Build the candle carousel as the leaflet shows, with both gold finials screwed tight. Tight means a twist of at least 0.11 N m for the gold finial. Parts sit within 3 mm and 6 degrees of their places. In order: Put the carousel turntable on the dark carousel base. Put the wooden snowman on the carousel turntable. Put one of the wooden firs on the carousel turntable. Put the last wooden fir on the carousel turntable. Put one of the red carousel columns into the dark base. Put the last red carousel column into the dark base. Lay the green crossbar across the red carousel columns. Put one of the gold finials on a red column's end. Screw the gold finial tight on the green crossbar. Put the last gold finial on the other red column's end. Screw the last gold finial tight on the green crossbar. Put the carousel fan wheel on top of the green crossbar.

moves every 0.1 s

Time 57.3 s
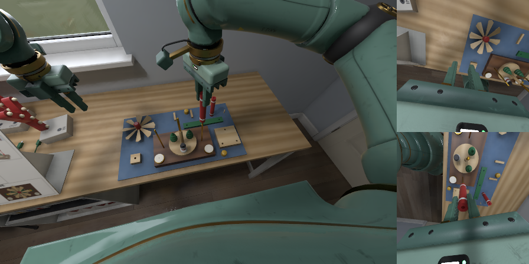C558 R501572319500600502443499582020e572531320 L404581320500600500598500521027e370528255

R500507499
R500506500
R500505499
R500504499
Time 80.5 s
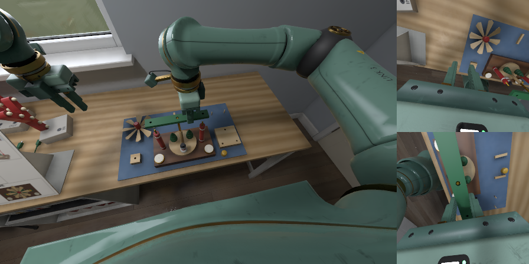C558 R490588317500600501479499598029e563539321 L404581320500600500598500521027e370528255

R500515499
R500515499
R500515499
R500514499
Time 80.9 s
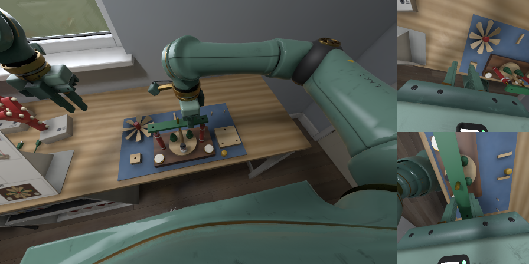C558 R490595317500600501479499598029e563544321 L404581320500600500598500521027e370528255

R500510500
R500507500
hold
hold
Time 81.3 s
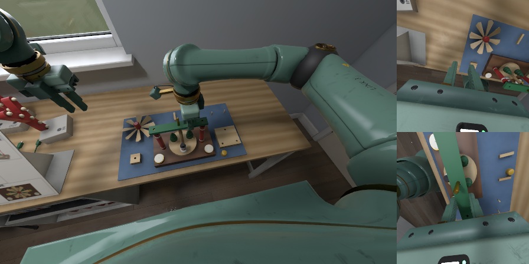C558 R490598317499600501479499598029e563547321 L404581320500600500598500521027e370528255

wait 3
R500504499
R500509499
R500510499
R501507500
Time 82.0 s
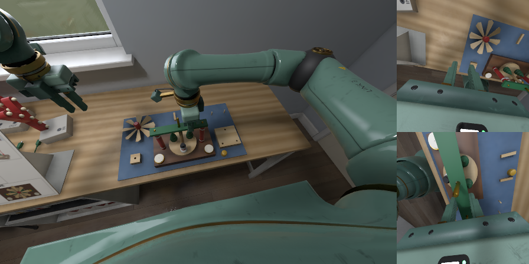C558 R490601317499600501479499598029e563549320 L404581320500600500598500521027e370528255

hold
hold
R500500499500501500500
hold
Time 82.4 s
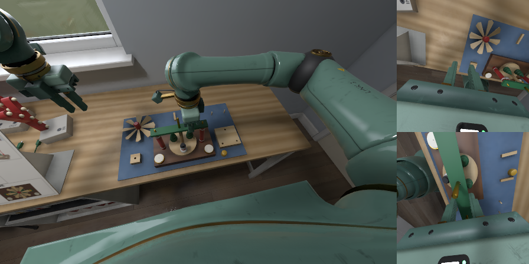C558 R490602317499600501480499598029e563549320 L404581320500600500598500521027e370528255

hold
hold
R500500500500500500513
hold
hold
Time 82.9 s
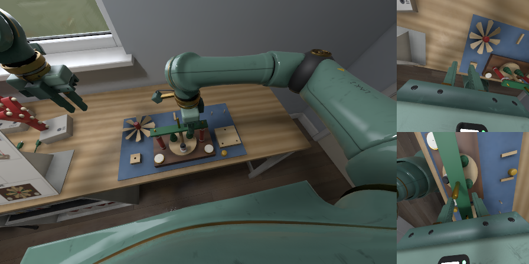C558 R490602317499600501480499598042e563549320 L404581320500600500598500521027e370528255

hold
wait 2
R500494499
R500488500
R500480500e500488502
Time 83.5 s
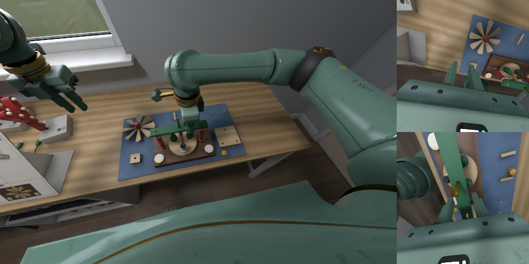C558 R490600317499600501480499598042e563547320 L404581320500600500598500521027e370528255

R501474500e500484502
R500472499
R500473499
R502479499
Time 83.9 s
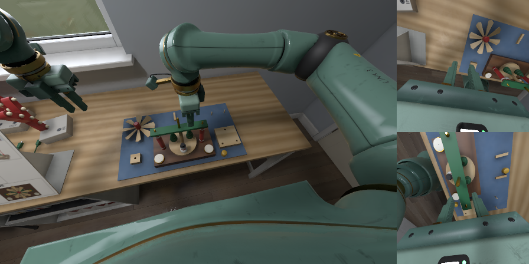C558 R490588317499600501480499598042e563540321 L404581320500600500598500521027e370528255

R506486498500499500500
R515497493500493500500
R524506487500486500500
R531514483500476500500
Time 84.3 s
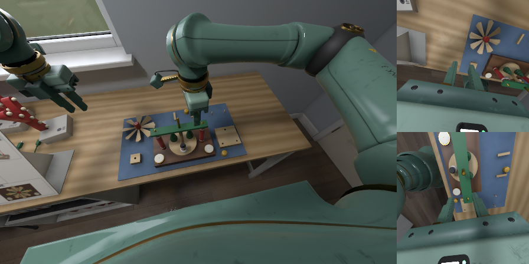C558 R496586314499600501470499595042e569539321 L404581320500600500598500521027e370528255

R534519481500468500500e531527492
R533526481500465499500e529534489
R530531483500464499500
R528534487500464499500
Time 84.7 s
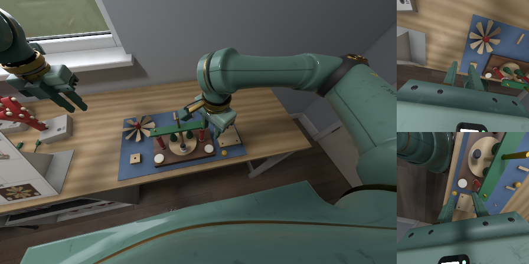C558 R510597307499600501428499570042e581552316 L404581320500600500598500521027e370528255

R527536492500464500500
R527538497500463500500
R526538501500464500500e527536470
R523540502500464500500e523535469
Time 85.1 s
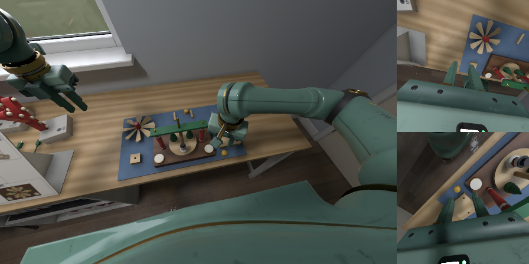C558 R521613306499600501403499524042e593567305 L404581320500600500598500521027e370528255

R518541502501466500500e517530470
R511535501501472500500e509523477
R505527501501479500500
R501518500501489500500
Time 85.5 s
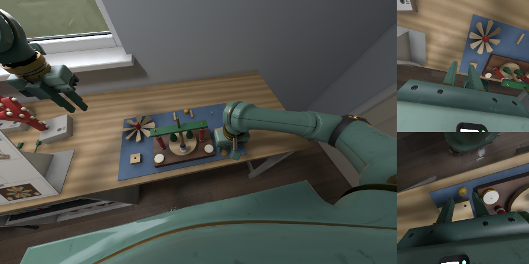C558 R526628307500600501402500482042e598578295 L403581320500600500598500521027e370528255

R499511500
hold
R500501500
hold
hold
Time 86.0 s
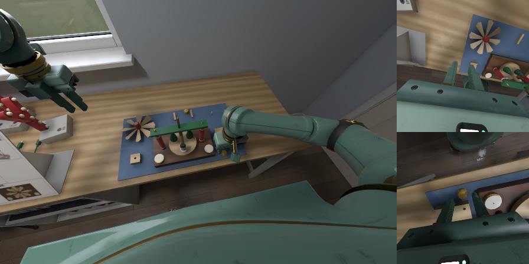C558 R526631307500600501402500479042e598580294 L404581320500600500598500521027e370528255

hold
R500506499
R501513499
R501516499
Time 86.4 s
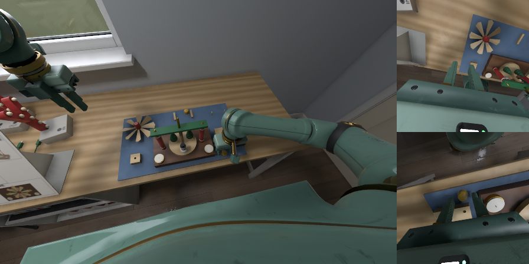C558 R526635307500600501402500479042e598581293 L404581320500600500598500521027e370528255

R501516499
R500512499
R500508499
hold
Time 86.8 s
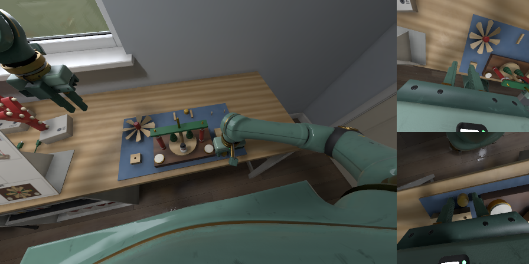C558 R526639306500600501402500479042e598583291 L404581320500600500598500521027e370528255

R500501500
R500500500
hold
hold
R500499499500500500460
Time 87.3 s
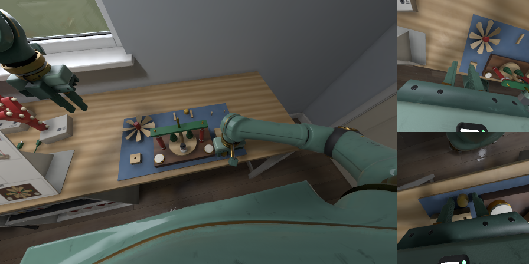C558 R526639306500600501402500479041e597584291 L404581320500600500598500521027e370528255

R500499500500500500460
R500500500500500500473
hold
hold
hold
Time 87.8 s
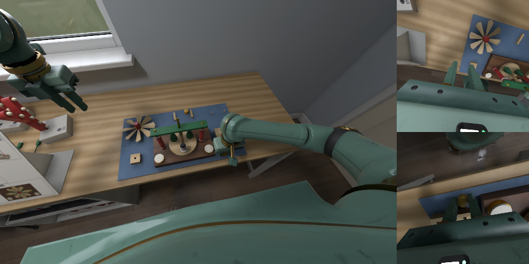C558 R526639306500600501402500479025e597584291 L404581320500600500598500521027e370528255

R500491500
R500481500500498500500
R498470501500487500500
R495462502500475500500
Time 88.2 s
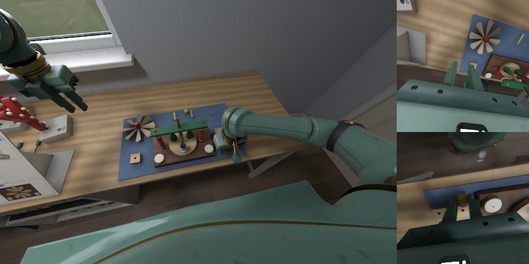C558 R525630307499600502406500467025e598580294 L404581320500600500598500521027e370528255

R490458505500467500500
R487458507500466500500e486483522
R485459508500466499500
R483459509500465499500
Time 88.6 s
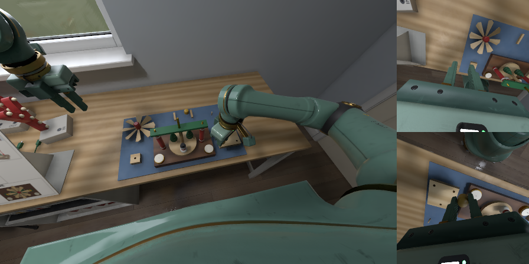C558 R520612310500600502433501426025e593572303 L404581320500600500598500521027e370528255

R481460511499465500500
R479462512499465500500
R477466513500466500500
R474469513500468500500
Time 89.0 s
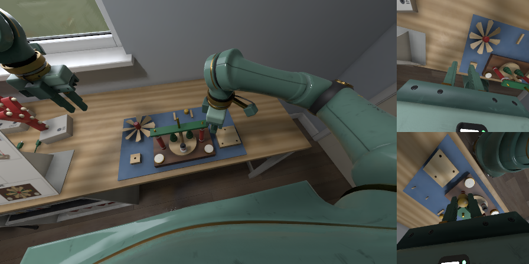C558 R511597315500600501479501402025e582563312 L404581320500600500598500521027e370528255

R474476513500475500500
R477484512501483501500
R484494508501491501500
R491501504e492499502
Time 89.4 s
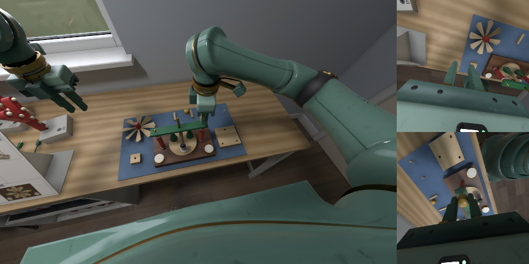C558 R503592319499600501500501400025e572559317 L404581320500600500598500521027e370528255

R496505502e497501500
R499506501e500504499
R500504499
R500502499500500500500
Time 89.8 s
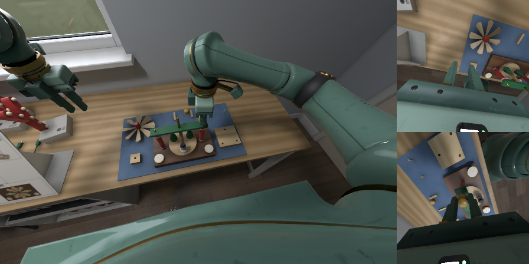C558 R501594319499600502500502400025e571560316 L404581320500600500598500521027e370528255

hold
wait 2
R501502500
R502505500
R502506500
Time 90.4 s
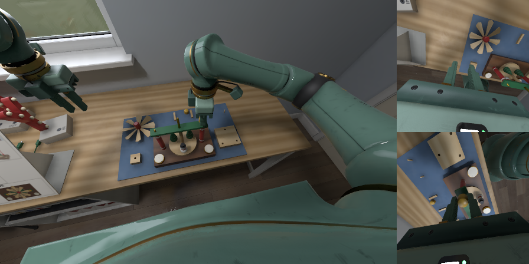C558 R502595320499600501501501400025e572561316 L404581320500600500598500521027e370528255

R501505499
R500504499
R500504500
R500504500
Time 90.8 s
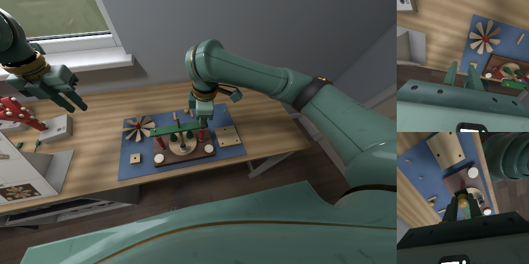C558 R502597320499600501500501400025e572563315 L404581320500600500598500521027e370528255

R500504499
hold
hold
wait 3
R500502499500510500500
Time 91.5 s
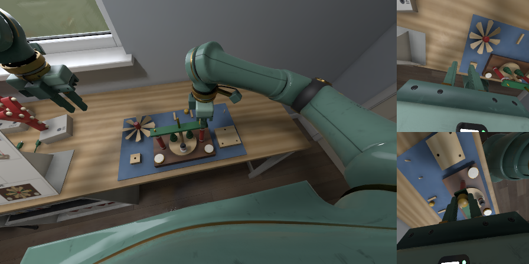C558 R502598320499600501500501400025e572563315 L404581320500600500598500521027e370528255

R500502499500522500500
R500502499500537500500
R500502499500550500500e504487503
R500502499500557500500
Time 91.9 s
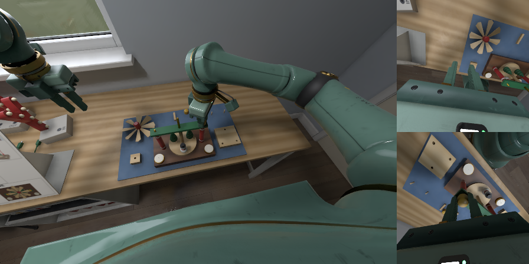C558 R502598320499600502452501412025e573559317 L403581320500600500598500521027e370528255

R501502499500558500500
R501502500499558500500
R501501500499558500500e501486503
R501501500499559499500 L500499500
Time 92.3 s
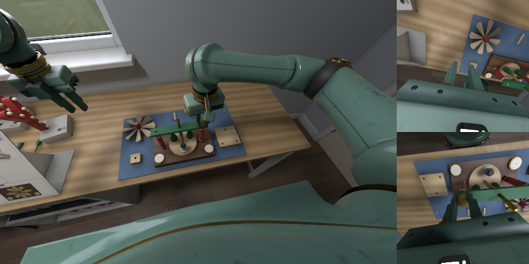C558 R502598320499600502403500477025e574552318 L404581320500600500598500521027e370528256

R501501500500559499500
R501501500500559500500
R501501500500558500500
R501501500499559500500
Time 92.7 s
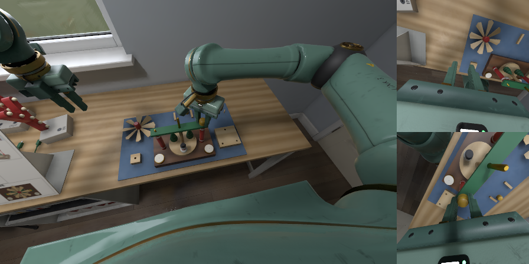C558 R501598319499600501419499558025e575544319 L403581320500600500598500521027e370528255

R501501500499558500500e499487501
R501501500499558499500
R501501500499558499500
R501501500500558500500
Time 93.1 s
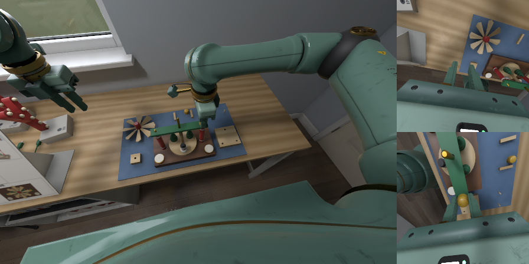C558 R501598320500600501490499599025e574538320 L403581320500600500598500521027e370528255

R502501500500558500500
R502501499499558500500
R502501499499558500500
R501501499499558500500e498488500
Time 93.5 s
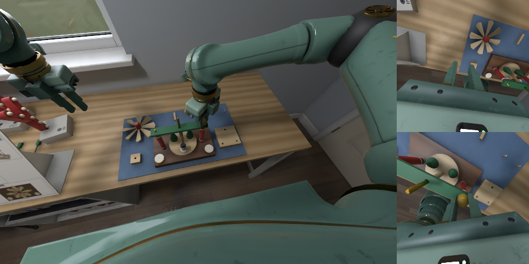C558 R501598320499600501568500573025e574531320 L403581320500600500598500521027e370528255

R501501499499558500500
R501501499499557500500
R501501499499557500500
R501501499499558500500
